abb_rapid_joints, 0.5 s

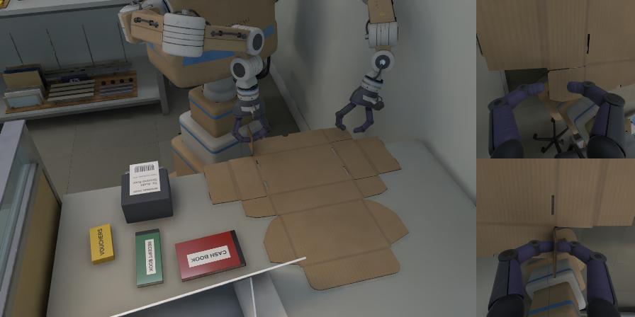R joints 111 8 -111 116 -73 -1 -50, 355 -132 42, 16 -7 -98, -41 -91 0, 0, tips 0 -9 129, 0 5 130. L joints 102 26 -120 79 -44 25 -141, 481 160 16, 1 -41 -91, -37 -85 38, 33, tips 0 25 130, 0 -24 131. Torso joints 380. Base. Camera 1094 -711 832, -60 43 -67, 60 80 -2
T_ROB_R: MoveAbsJ [110.8,8.4,-110.6,116.1,-73.0,-0.6,-50.1], vmax, fine, tool0;
T_ROB_R: g_MoveTo 0.0;
T_ROB_R: Set_thumb [0.0,-8.8,129.5];
T_ROB_R: Set_index [0.0,5.3,130.5];
T_ROB_L: MoveAbsJ [102.2,26.4,-119.5,79.0,-44.2,25.3,-141.2], vmax, fine, tool0;
T_ROB_L: g_MoveTo 32.8;
T_ROB_L: Set_thumb [0.0,25.2,130.1];
T_ROB_L: Set_index [0.0,-24.2,130.7];
Set_torso [379.9];
Set_base [0.0,0.0,0.0];

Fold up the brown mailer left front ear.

T_ROB_R: Set_thumb [0.0,7.5,116.2];
T_ROB_R: Set_index [0.0,-21.7,105.5];
T_ROB_L: MoveAbsJ [94.8,28.4,-117.3,72.9,-37.8,33.4,-144.6], vmax, fine, tool0;
T_ROB_L: g_MoveTo 32.7;
T_ROB_L: Set_index [0.0,-24.3,130.6];
Set_base [-0.1,-0.1,0.0];
